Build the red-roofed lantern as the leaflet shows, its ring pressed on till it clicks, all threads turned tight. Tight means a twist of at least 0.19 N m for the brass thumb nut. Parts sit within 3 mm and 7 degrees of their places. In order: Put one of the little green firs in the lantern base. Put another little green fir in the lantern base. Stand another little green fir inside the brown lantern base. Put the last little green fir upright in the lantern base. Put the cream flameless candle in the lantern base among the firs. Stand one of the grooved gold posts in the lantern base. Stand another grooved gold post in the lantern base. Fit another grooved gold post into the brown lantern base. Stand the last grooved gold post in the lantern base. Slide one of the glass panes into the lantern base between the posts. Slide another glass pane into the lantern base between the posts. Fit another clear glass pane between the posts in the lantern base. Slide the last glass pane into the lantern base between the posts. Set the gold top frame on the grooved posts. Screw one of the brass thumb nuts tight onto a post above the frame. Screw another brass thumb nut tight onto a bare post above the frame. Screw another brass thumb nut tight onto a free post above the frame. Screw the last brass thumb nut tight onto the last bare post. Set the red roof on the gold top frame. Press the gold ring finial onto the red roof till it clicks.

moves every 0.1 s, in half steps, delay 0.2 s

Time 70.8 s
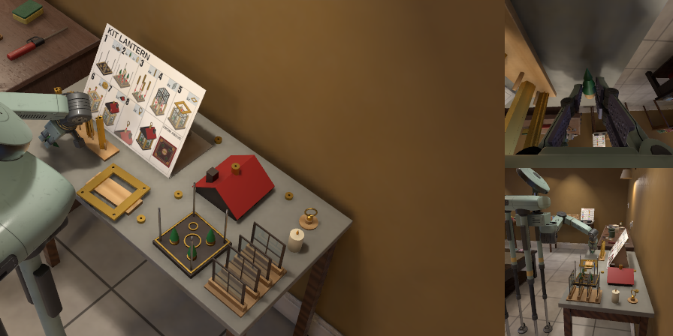C548 R384862588453583528441494419022e339782527

R506498493487496466500
R506498493487496466500
R505498492488496468500
R505498492487496466500
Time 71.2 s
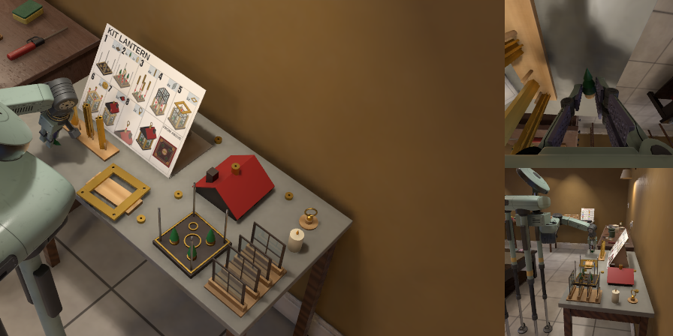C548 R385861587472594520443501418022e332787519

R506500493487496466500
R506498493485496467500
R505498492485494467500
R505498492485494467500
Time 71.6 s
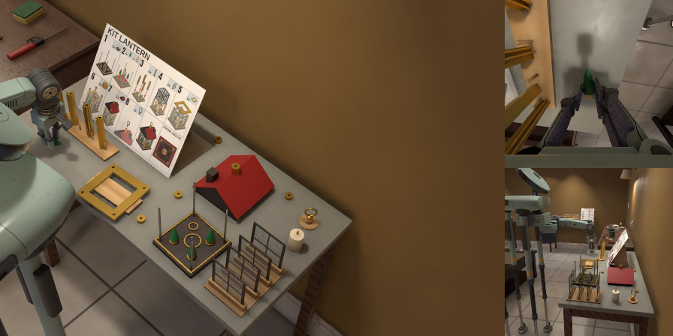C548 R386860585495599511446506416022e327794513

R505500492485496467500
R508500493483496468500
R505500492483496468500
R505498492483496468500
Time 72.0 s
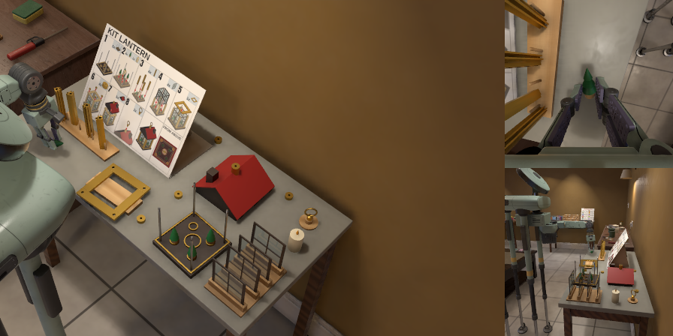C548 R387860584518598500451509413022e325802510

R505498492484496470500
R508498493484496470500
R506498493483496468500
R505496492481496469500
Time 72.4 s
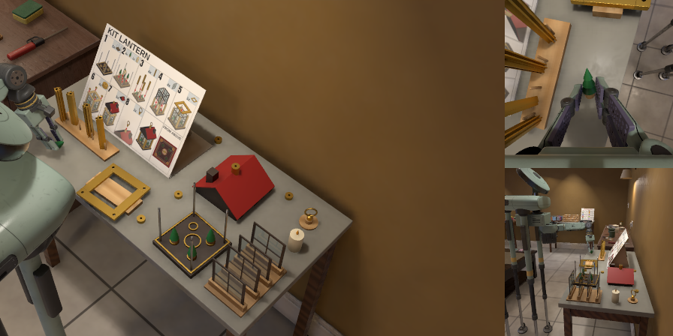C548 R388859582539591490455509411022e323810508

R505496492481496469500
R505498492482498470500
R505498492481498469500
R506498493481498469500
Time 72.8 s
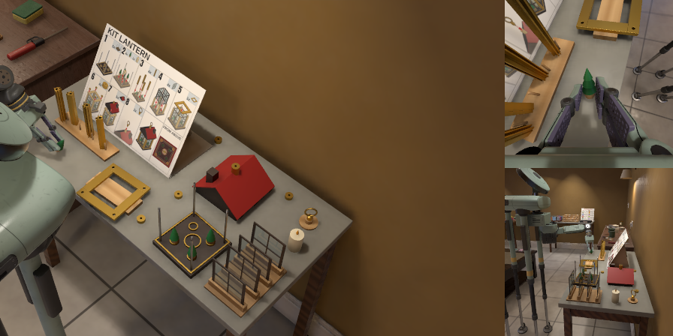C548 R390859581559579480460507409022e324818508

R506498493482496470500
R506500493483498472500
R503502492484498474500
R504504494487498477500
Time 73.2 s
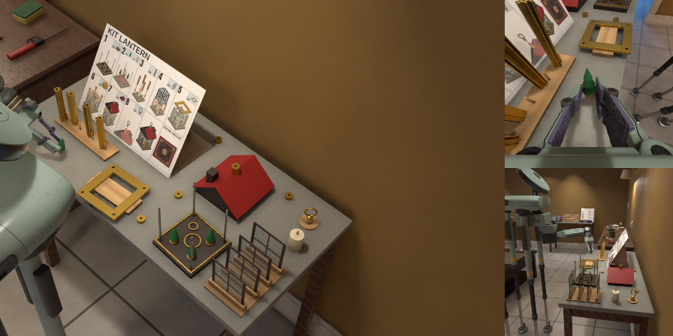C548 R391858579575561473463504407022e325827508

R502508495489498483500
R501512497494500490500
R502516499
R502512499
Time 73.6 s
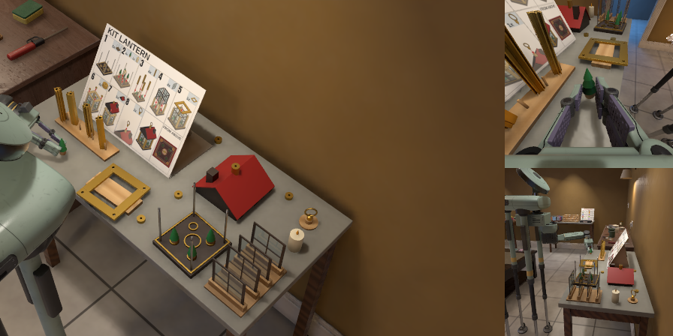C548 R391859578584545468465500406022e327834508

R500506500500500500500
hold
hold
hold
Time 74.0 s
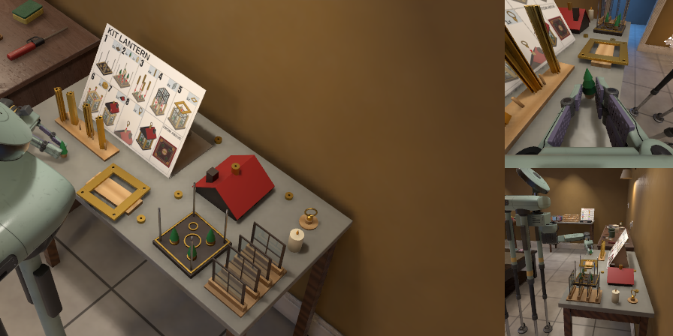C548 R392861578584543468464500407022e328836508

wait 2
R500506500504500499500
R500514500507500497500
R500518500509500496500
R500516500510500498500
R500510500
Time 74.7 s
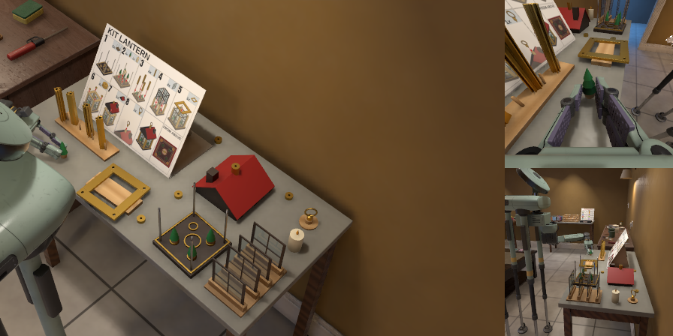C548 R392863578585543469464503407022e328837507

R500504500
hold
hold
R500502500
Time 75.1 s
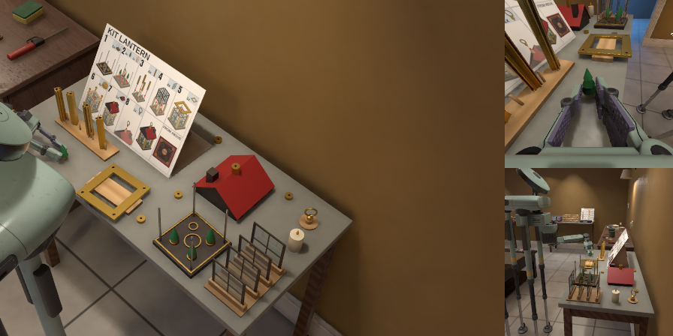C548 R392865578585544471464507407022e328839506

R500504500
R500508500499500498500
R500508500
R500506500
R500500500
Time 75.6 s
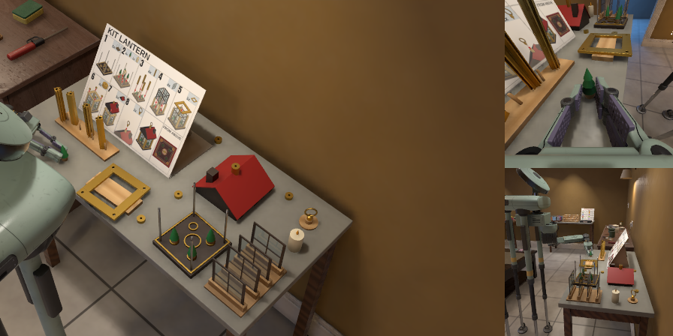C548 R392866578585543471464507407022e328840506

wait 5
R500500500500500500517
hold
hold
hold
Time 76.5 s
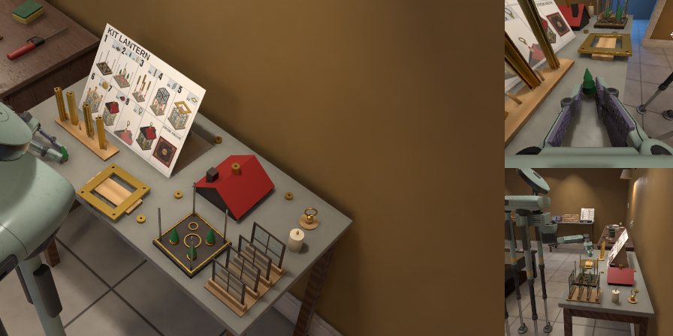C548 R392866578585543471464507407022e328840506

hold
hold
hold
hold
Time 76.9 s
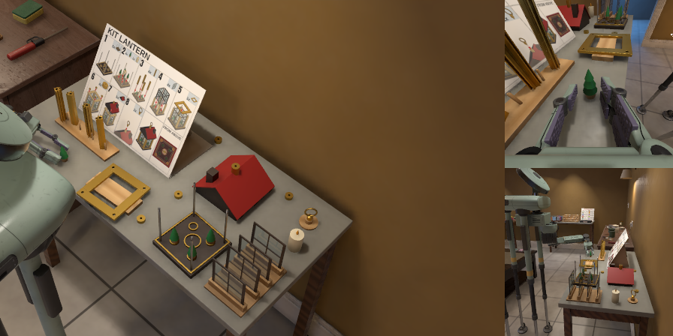C548 R392866578586543471464507407039e328840506

R486488503
R473474508502500499500
R468464510505500502500
R473464508507502508510
R485466506512504515500
R498470501519504523500
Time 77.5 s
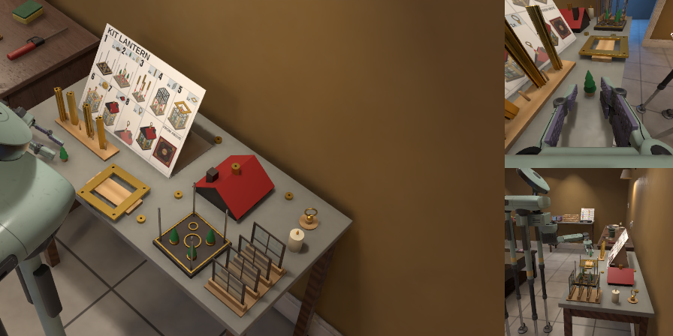C548 R387862579585543471464508407039e328837507

R507472497525506527500
R509474496526506529500
R509478496525508527500
R511478496523508527500
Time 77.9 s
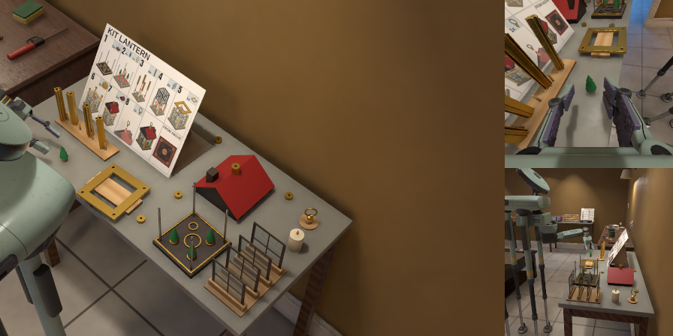C548 R386855579577558475460514410049e325830506

R511478496523508527500
R511480496524508529500e492450495
R509484496522510528500e494450496
R511486496522510528500
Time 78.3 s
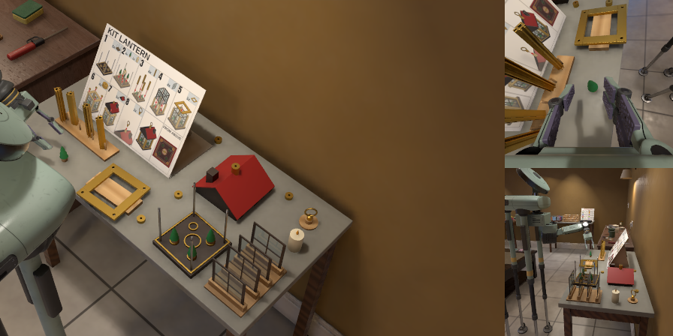C548 R388851579563576483452521415049e323821504

R511488496522512530500
R511490496520512531500
R509490496520510529500
R509492496518510530500
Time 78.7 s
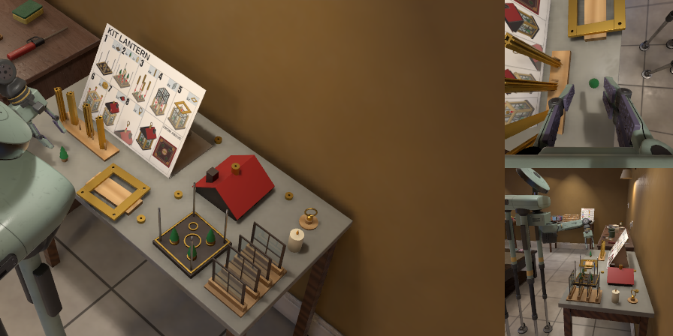C548 R390848578544589493441523423049e322811504

R509496496519512531500
R512498498519512531500
R511500496516512530500
R509500496514512531500
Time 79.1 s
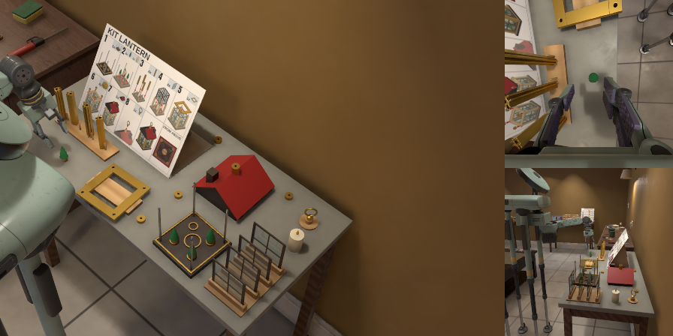C548 R392846577523597503430519431049e323802505

R509500496515512533500
R511502496515512533500
R509506496513510527500
R507510497508508521500
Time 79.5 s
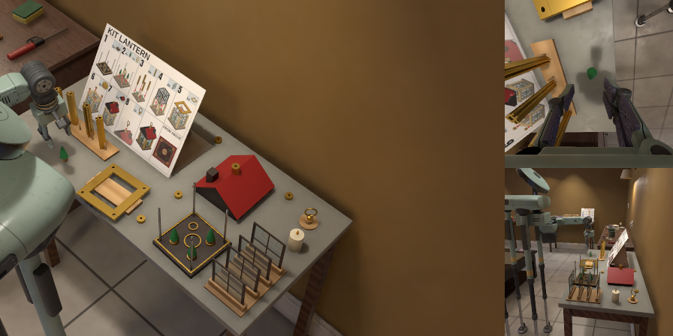C548 R395846576502599513421509439049e325793509

R504514499505506513500
R502518499
R500514500
hold
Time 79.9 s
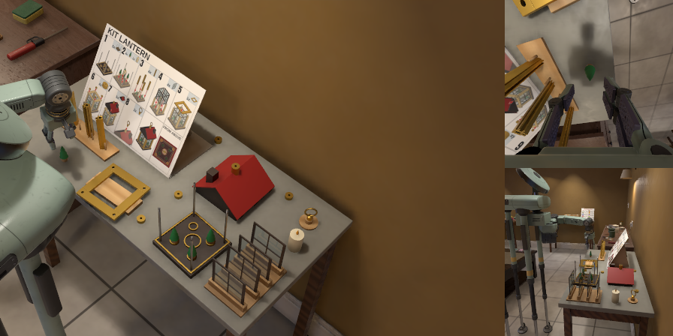C548 R396848576487597520417501444049e329788513

hold
hold
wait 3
R499522498500500500488
R499544498
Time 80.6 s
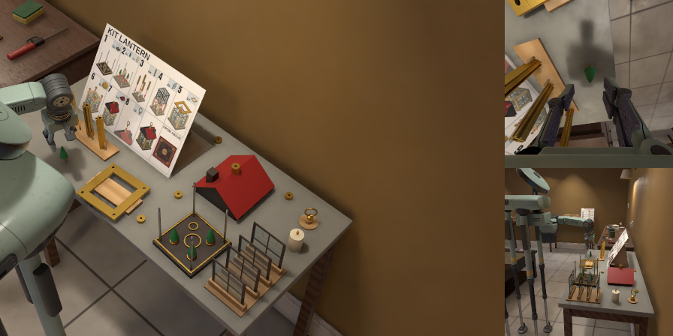C548 R396850576487597521417500445049e329788513

R499566498499498503500
R497570499
R499558498
R499536498
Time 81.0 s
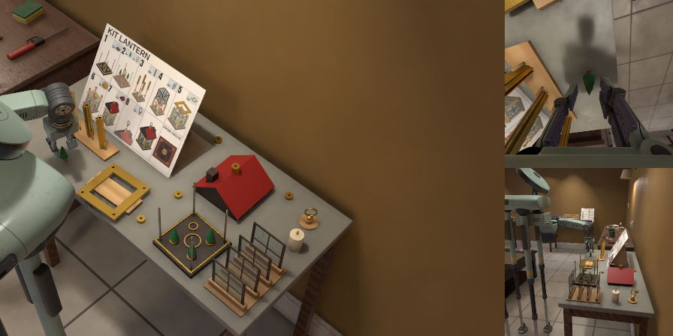C548 R396859575486597520417499444037e328791515

R502514499
hold
R500502500
R498500501500500500485
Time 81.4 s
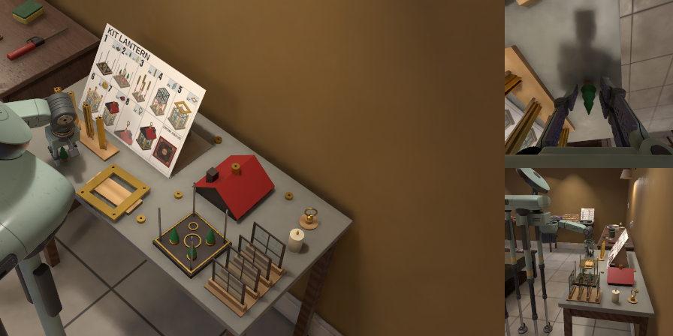C548 R396866575486597520417499444037e328795516

hold
hold
hold
hold
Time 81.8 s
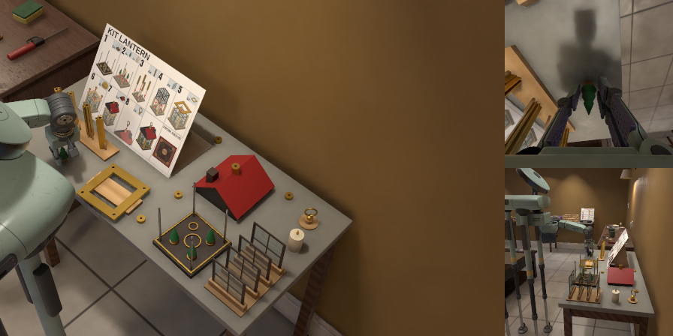C548 R396866575486597520417499444026e328795516

hold
R504482499
R509462495500502500500
R528442485500504500500
R549432470500508500500
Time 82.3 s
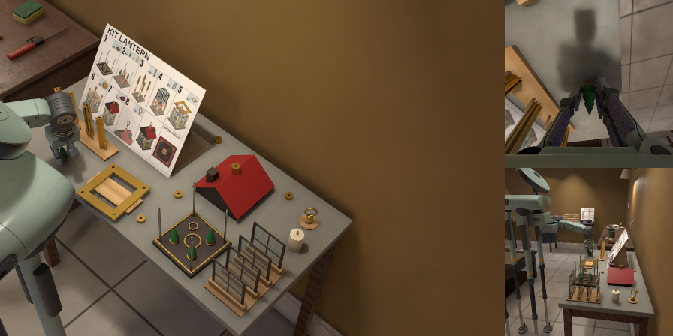C548 R396865575486597520417499444024e328795516

R572420459500512500500
R583414453500514500500
R588410449500514500500
R588410449497514499500
